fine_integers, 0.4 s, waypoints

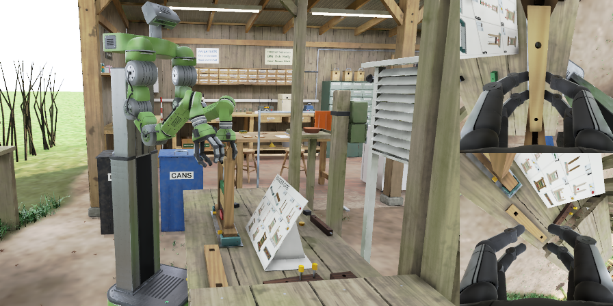R 511 -353 1078, 39 -10 -91, 90 -15 40, 36, tips 19 -26 146, 18 27 147, -18 27 147, -18 -27 147. L 454 -88 1028, 2 -4 -100, -86 -51 1, 17, tips 18 17 146, 18 -16 145, -18 -16 145, -18 17 146. Base. Camera 1106 -1625 1364, -37 91 -18, 92 38 1
51079,-35259,107820,21238,17931,3392,3644,1895,-2572,14624,1842,2671,14684,-1842,2701,14703,-1842,-2652,14664,45395,-8846,102799,27020,-15466,531,1712,1825,1686,14594,1842,-1626,14515,-1842,-1617,14541,-1842,1724,14632,0,0,0

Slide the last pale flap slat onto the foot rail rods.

51081,-35245,107823,21238,17934,3379,3590,1896,-2516,14618,1842,2626,14676,-1842,2627,14695,-1842,-2663,14661,45484,-9071,99967,28064,-16087,1074,255,1826,96,13950,1842,918,13320,-1842,425,13745,-1842,-15,14037,-5,-5,1
